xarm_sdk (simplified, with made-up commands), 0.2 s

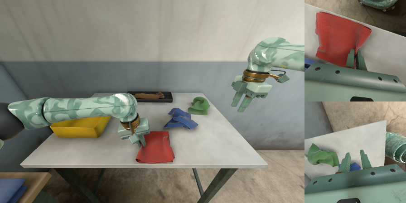R 588 -371 993, 0 0 -100, -100 -1 0, 30. L 507 46 855, 1 -24 -97, -7 97 -24, 8. Base. Head 0 32. Camera 226 0 1242, 85 0 -52, 0 -100 0
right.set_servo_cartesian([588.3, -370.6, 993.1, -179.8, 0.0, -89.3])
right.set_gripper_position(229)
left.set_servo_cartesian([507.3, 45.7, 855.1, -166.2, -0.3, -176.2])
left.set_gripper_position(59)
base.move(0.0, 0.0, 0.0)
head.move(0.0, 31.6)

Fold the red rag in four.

right.set_servo_cartesian([588.6, -370.7, 992.9, -179.9, 0.0, -89.4])
left.set_servo_cartesian([507.9, 46.4, 857.5, -167.2, -0.3, -176.7])
left.set_gripper_position(33)
base.move(-0.1, 0.0, 0.0)
head.move(-0.1, 31.6)
